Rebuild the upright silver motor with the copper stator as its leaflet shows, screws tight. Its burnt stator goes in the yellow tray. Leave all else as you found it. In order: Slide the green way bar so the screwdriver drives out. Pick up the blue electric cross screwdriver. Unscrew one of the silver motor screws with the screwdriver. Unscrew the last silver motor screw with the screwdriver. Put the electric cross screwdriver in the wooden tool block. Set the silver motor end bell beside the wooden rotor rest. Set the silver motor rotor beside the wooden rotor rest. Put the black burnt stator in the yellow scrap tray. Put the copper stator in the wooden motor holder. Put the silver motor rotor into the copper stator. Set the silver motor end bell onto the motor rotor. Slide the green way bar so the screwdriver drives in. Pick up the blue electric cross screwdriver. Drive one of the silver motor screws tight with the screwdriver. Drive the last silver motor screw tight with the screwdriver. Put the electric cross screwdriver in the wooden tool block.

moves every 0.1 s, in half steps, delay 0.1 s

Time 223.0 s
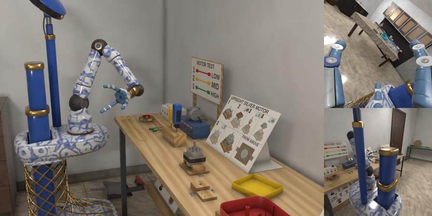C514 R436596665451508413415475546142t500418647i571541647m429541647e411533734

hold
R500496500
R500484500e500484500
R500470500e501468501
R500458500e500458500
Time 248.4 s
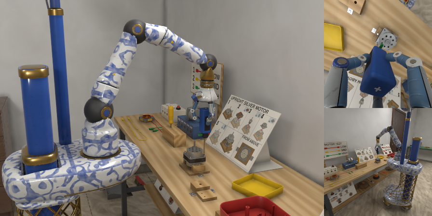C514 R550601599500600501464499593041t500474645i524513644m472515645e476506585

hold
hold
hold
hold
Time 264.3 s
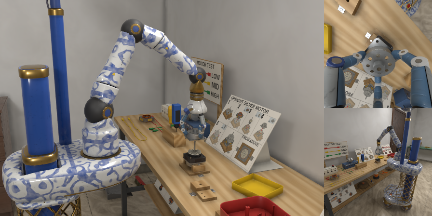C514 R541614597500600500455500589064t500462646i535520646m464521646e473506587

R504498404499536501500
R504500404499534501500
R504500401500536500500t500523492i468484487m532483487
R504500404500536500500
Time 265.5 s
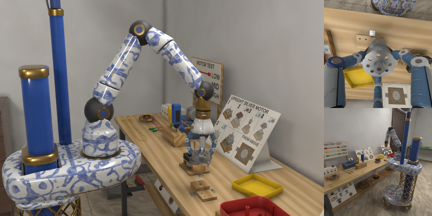C514 R542622554500600501506499600064t500463646i535521646m464521646e482507576

Rm533484487
R499502501
R500510500e508506509
R501522499
R500544497
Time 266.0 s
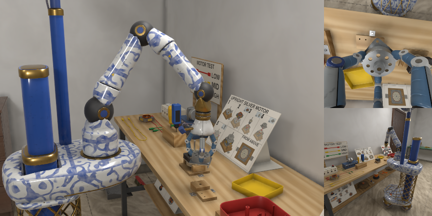C514 R542624554500600501506499600064t500463646i535521646m464521646e483508577

R500564494
R500572494
R501570496
R501554496
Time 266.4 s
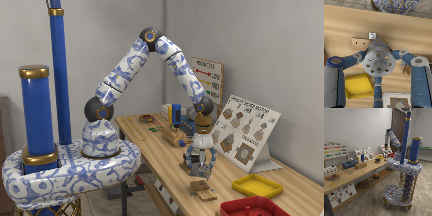C514 R542638553499600501506499600064t500463646i535521646m464521646e492513577

R500536497
R499524499
R500518500501500499500
hold
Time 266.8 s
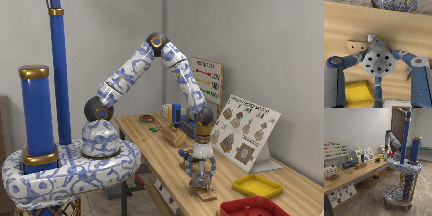C514 R543647553500600501506499600064t500463646i535521646m464521646e498519575

hold
hold
hold
R500502500t500517495i475488492m526487492e500504508
Rt500506499i491496499m509496499e500504508
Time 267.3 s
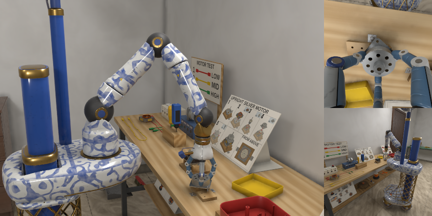C514 R543647553500600501506499600064t500463646i535521646m464521646e499519576

Rt500499500i501500500m499500500
Rt500499500i501500500m499500500
Rt500498500i501501500m499501500
Rt500498500i501501500m499501500
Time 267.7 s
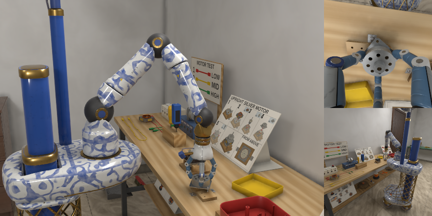C514 R543647553500600501506499600069t500461646i537522647m462522647e499519576

Rt500493500i504503500m496503500
Rt500490500i507504500m493504500
R500496500i505503500m495503500
R500488500i503501500m498501500
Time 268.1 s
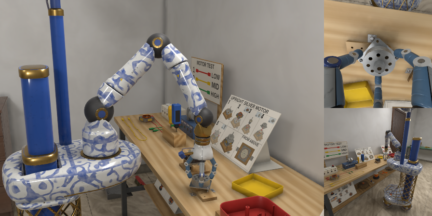C514 R543647553500600501506499600081t500453646i542525647m457525647e498519576

R499474501t500504501i496497500m504497500
R499454501i496497500m504497500
R500434503t500505500m504497500
R500418508t500501500m501499500
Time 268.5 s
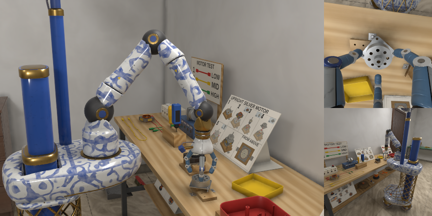C514 R543639553500600501506499600077t500455647i540523647m459524647e495516576

R498412521501502499500t500505499i493496499m507496499
R497418537503510492500t500501500i499499500m502499500
R495432549504516484500
R495458555506520480500t500498500i502501500e435468499
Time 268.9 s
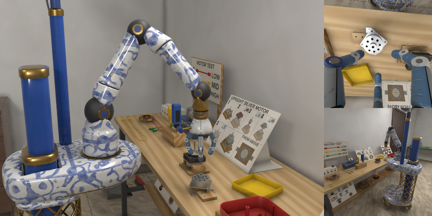C514 R542621559506600503511497599069t500458647i536521647m463521647e481506576

R495478558507522479500e445478501
R495488564509524480500e452482499
R492494569507528485500e460490508
R493498576504530493500e476500529
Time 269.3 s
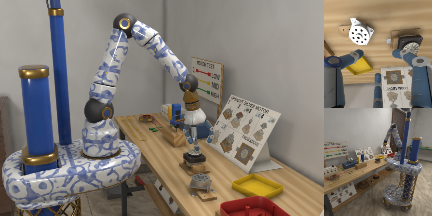C514 R542615575524597505530488594072t500456647i538522647m462522647e465500577

R496502582501530504500
R498504578500528514500
R499508571500526523500
R501514564500524525500
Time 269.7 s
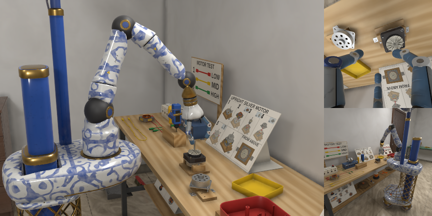C514 R541616591518598501549490587072t500456647i538522647m462522647e465503586

R501524561500520525500
R501538547500516520500
R500548528500510511500
R501538513501504504500
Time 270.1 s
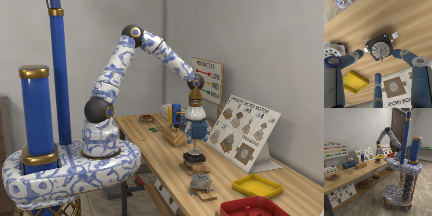C514 R540623602501600499562500579072t500456647i538522647m462522647e472511599

R500524503
hold
R499502499
hold
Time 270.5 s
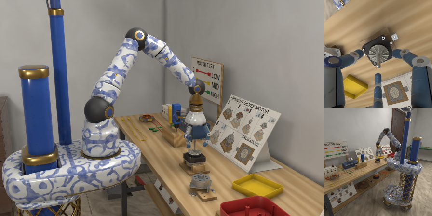C514 R540628603500600500562500578072t500456647i538522647m462522647e476514601

hold
R500508500t500501500
R499516501t500503500i498499500m502499500
R499528501i495498499m505497499e511516514
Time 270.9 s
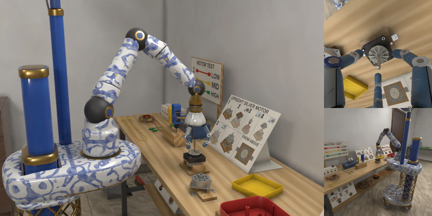C514 R540629603500600500562500578072t500456647i538522647m462522647e476515601

R499538499t500502500i498499500m502499500
R500532500t500504499i495497499m505497499
R500520500t500500501i501500500m499500500
R500510500t500499500
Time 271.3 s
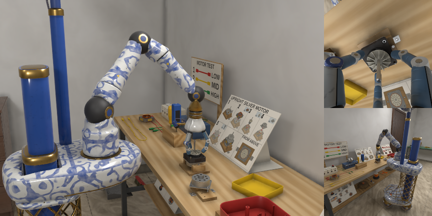C514 R540637603500600500562500578063t500460646i534519646m466520646e479518604

Ri502501501
hold
Rt500503500i498499500m502499500
Rt500505500i496498500m504498500
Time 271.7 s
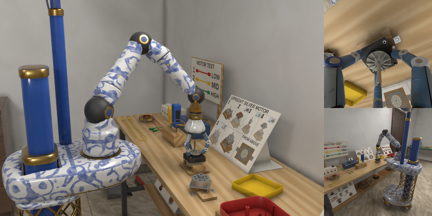C514 R540637603500600500562500578066t500459647i536520647m465520646e479519604

Ri496498500
Rt500505500i496498500m504498500
Rt500505500i496498500m504498500
Rt500505500i496498500m504498500
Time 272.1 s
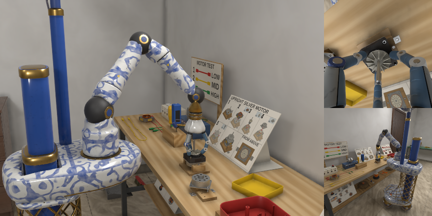C514 R540637603500600500562500578056t500465647i532518647m468518646e479519604

Rt500505500i501500500m500501500
Rt500504499i494497499m506497499
Rt500513496i482490494m518490494
Rt500521492i471483487m529483487
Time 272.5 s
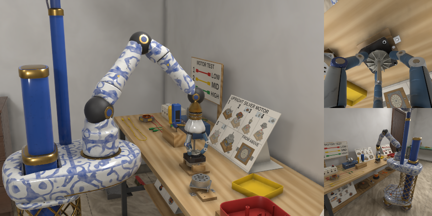C514 R540637603500600500562500578054t500468647i531518647m469518647e479519604

Rt500523490i469482484m531482484
Ri470484485m530483485
hold
Ri470484485
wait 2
